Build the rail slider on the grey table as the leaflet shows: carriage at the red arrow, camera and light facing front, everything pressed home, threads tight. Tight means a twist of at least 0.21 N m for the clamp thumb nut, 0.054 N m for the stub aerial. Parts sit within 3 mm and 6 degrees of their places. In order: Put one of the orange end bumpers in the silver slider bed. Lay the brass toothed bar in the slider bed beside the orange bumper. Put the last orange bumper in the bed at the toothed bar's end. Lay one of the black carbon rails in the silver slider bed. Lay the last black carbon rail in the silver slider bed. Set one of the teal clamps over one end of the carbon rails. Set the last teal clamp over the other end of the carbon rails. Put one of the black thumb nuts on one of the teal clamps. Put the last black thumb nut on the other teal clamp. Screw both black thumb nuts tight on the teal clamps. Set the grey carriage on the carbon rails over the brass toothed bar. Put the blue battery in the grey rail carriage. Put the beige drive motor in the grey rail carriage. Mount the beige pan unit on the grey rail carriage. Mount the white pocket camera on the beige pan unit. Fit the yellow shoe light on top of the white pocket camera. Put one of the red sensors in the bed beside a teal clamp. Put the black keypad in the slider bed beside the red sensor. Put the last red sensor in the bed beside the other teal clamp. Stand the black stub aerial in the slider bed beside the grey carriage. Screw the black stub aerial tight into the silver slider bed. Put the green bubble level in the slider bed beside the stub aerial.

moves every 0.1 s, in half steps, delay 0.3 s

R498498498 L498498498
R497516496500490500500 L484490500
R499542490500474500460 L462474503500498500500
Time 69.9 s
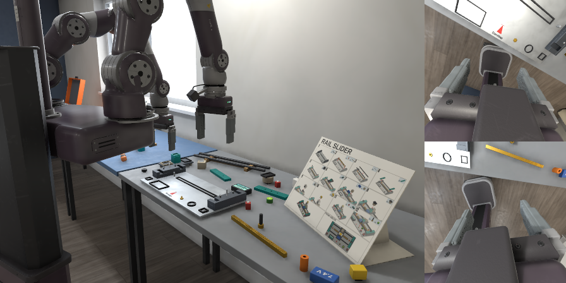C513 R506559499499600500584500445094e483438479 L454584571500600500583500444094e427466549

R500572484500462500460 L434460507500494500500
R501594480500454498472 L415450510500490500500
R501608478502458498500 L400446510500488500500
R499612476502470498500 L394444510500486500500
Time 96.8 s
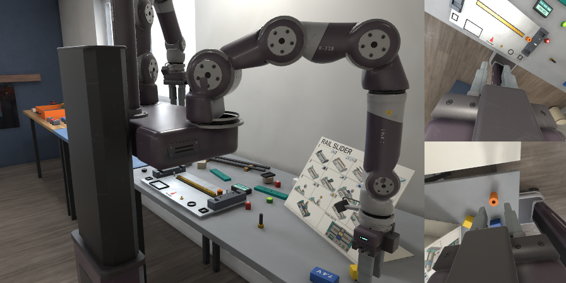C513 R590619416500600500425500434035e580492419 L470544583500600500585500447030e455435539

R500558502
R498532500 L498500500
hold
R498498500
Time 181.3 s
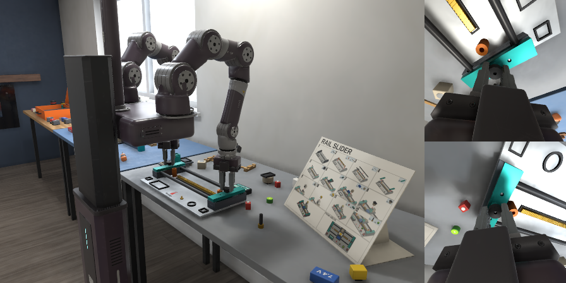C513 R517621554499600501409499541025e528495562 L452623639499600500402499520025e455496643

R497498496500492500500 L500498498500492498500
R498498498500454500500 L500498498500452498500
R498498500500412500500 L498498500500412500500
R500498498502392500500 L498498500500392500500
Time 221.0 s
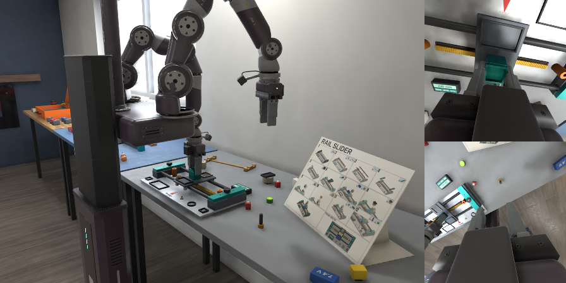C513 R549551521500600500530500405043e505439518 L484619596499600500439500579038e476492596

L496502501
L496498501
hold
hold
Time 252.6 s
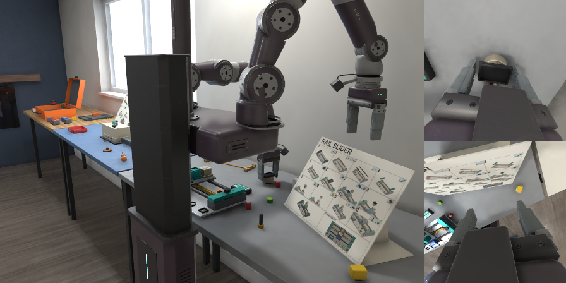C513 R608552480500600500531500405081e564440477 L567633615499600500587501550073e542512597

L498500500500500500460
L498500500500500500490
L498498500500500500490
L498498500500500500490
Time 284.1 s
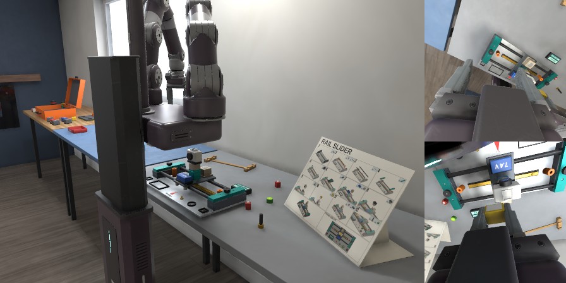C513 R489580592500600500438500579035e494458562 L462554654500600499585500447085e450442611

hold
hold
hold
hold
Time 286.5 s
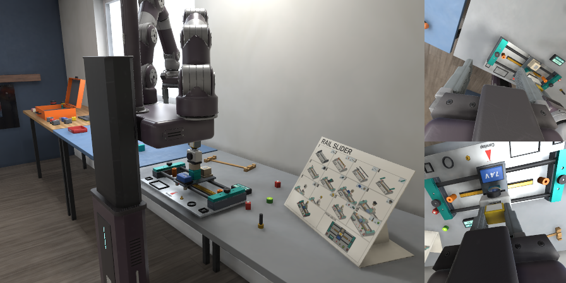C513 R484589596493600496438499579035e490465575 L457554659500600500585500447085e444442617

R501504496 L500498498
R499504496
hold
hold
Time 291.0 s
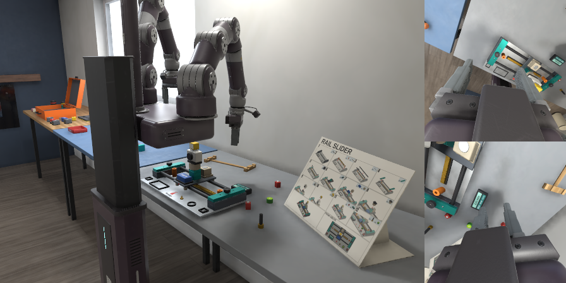C513 R531593610495600501526501597034e520475577 L457554659500600500585500447085e444442617

R609552471499564496500
R601562472499556496500
R590570476497548496500
R562570481497536496500
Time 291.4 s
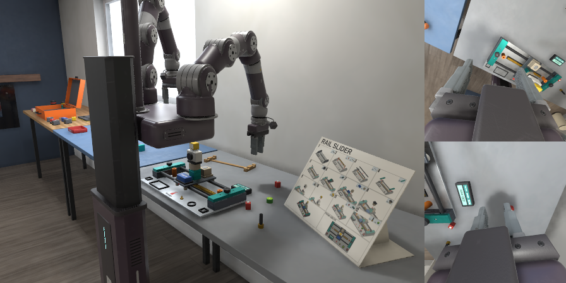C513 R558605607498600501576501565034e538490574 L457554659500600500585500447085e444442617

R537560489500522498500
R515536494502512498500
R504512497
hold
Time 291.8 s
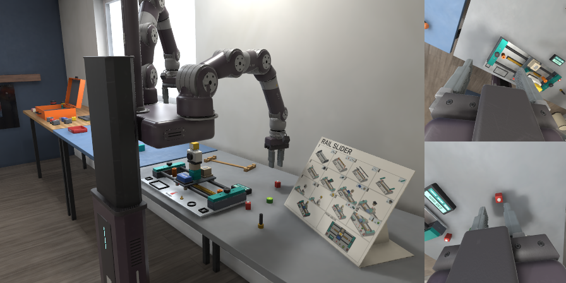C513 R573617603498600500592502540034e546503572 L458554659500600500585500447085e444442617

hold
R499530496500496498500
R497562494500492498500
R495572495
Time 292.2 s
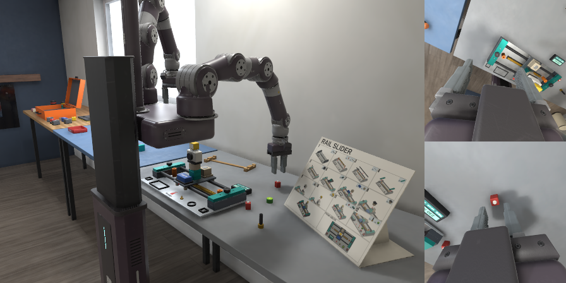C513 R575622603499600500594501535034e547508572 L457554659500600500585500447085e444442617

R498558498
R500534498
R500510498
hold
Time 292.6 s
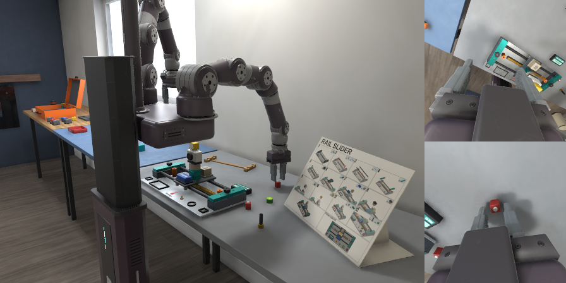C513 R575634602500600499592500538034e547521572 L458554659500600500585500447085e444442617

R500498498502500500466
R500498498
R500498498500500500500
hold
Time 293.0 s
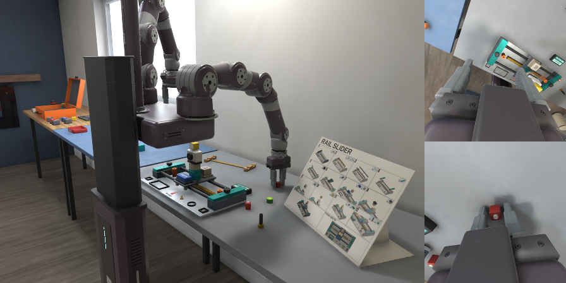C513 R575637602500600500592500538034e547522572 L457554659500600500585500447085e444442617

hold
hold
R492470499500502500500
R482440502500506500500
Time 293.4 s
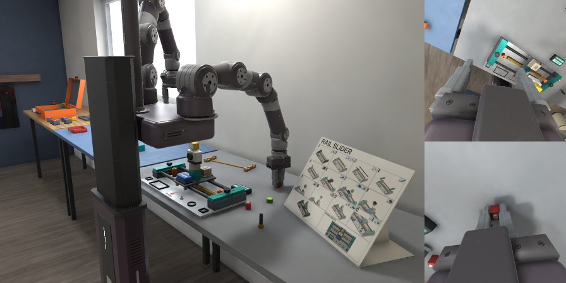C513 R575637602500600500592500538019e547522572 L458554659500600500585500447085e444442617

R453426509500516502500
R421426515500526502500
R399434518498534502500
R390444519498540502500
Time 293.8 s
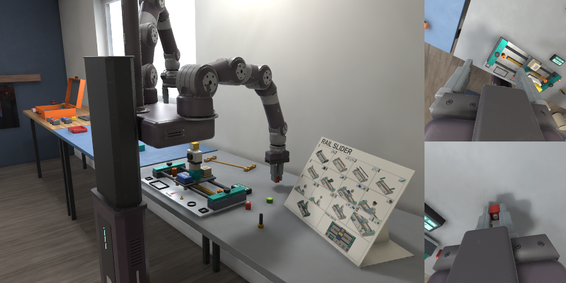C513 R572629603501600501594499535019e546515573 L458554659500600500585500447085e444442617

R386452522498544502500
R384456522498548502500
R384458522501548504500
R384458520501548504500
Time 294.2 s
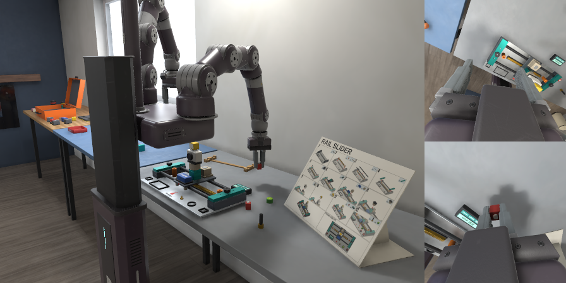C513 R551616608501600500600499509019e535498578 L457554659500600500585500447085e444442617

R384458520500546502500
R384460520500544502500
R384460522501540504500
R388464519499534504500
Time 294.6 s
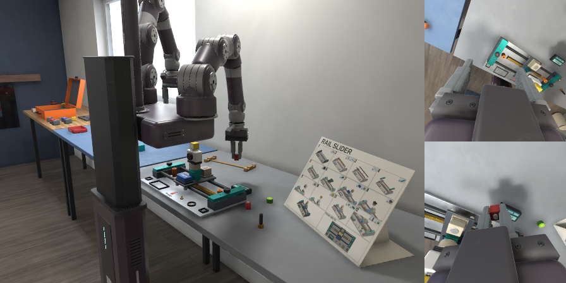C513 R527607613501600500597499474019e519487583 L457554659500600500585500447085e444442617

R405476517498524502500
R429488512500514502500
R460496505500508502500
hold
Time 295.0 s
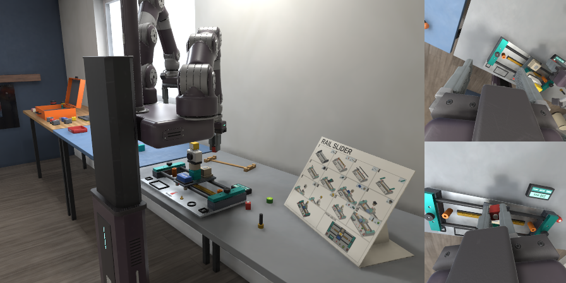C513 R504599618501600500586500449019e502481584 L457554659500600500585500447085e444442617

hold
hold
B499501500
B493505500
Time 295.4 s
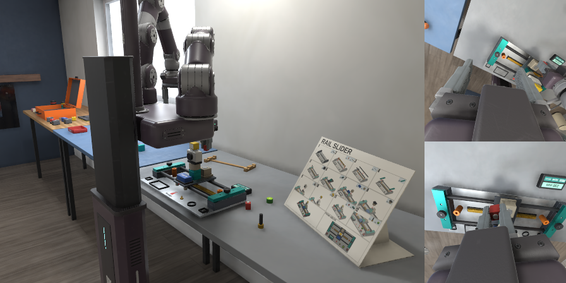C513 R497599620500600500584500445019e496480585 L457554659500600500585500447085e444442617

B482512500
B469520500
B459526500
B453530500
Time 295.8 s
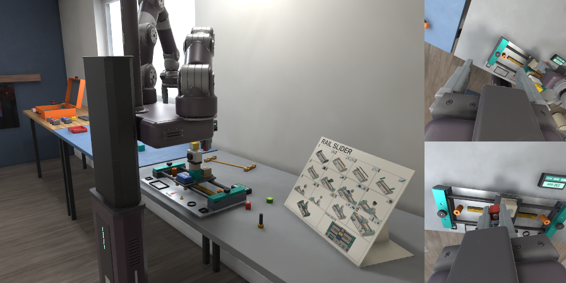C513 R494599620499600500583501445019e491480585 L455554659499600500585500447085e439442617

R494498499 B452531500
B455529500
B463523500
B473517500
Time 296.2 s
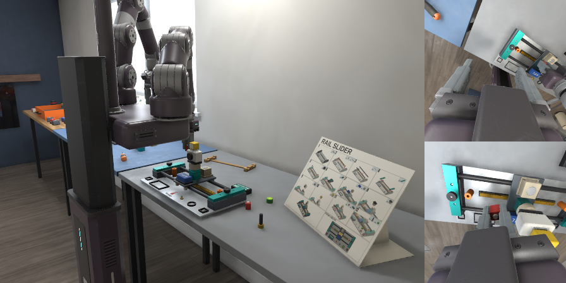C513 R472599617500600500584500445019e475480583 L433553656500600500585500447085e423441615

B486509500
hold
hold
hold
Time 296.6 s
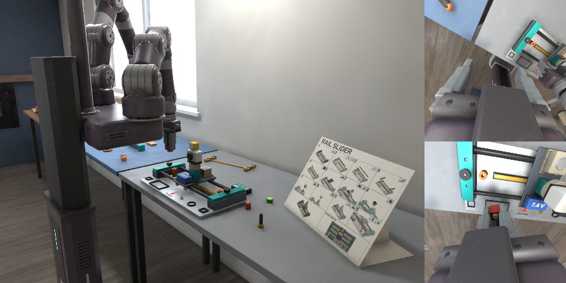C513 R455599616500600500584500445019e455480581 L415553655500600500585500447085e403442613

hold
hold
hold
hold
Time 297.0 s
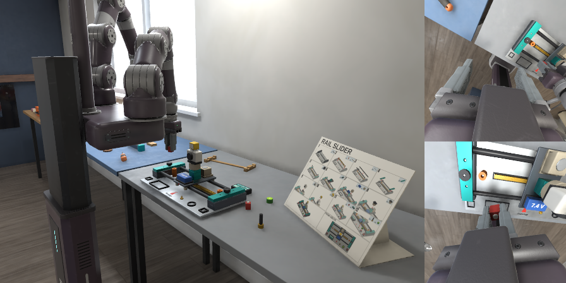C513 R457599616499600500583500445019e455480581 L418554655500600500585500447085e403442614

hold
hold
R496522499500504500500
R486546500500508500500
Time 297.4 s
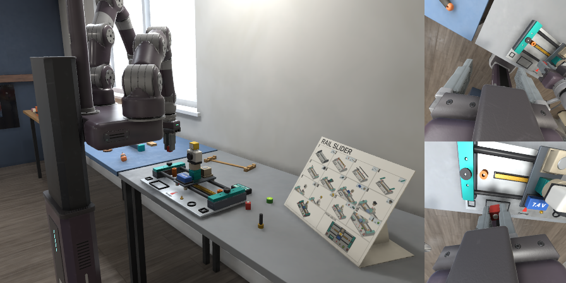C513 R456599616500600500584500445019e455480581 L417554655500600500585500447085e403442614

R458556506500512500500
R431552510502518500500
R411540512502524500500
R403532511502528502500
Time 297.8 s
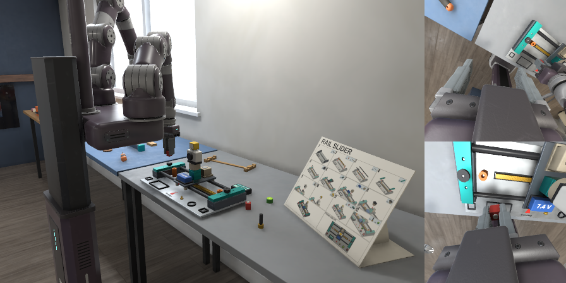C513 R454605616500600499581500442019e454484583 L417554655500600500585500447085e403442614

R417548509502526502500
R441570508502522502500
R468570504502516502500
R488556500502510502500
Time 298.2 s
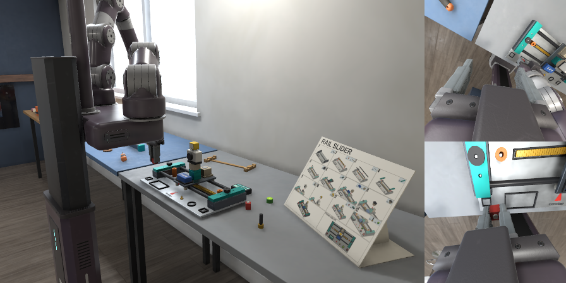C513 R435615620501600499569499428019e442494586 L417554655500600500585500447085e403442614

R496530499
R498510498
hold
hold
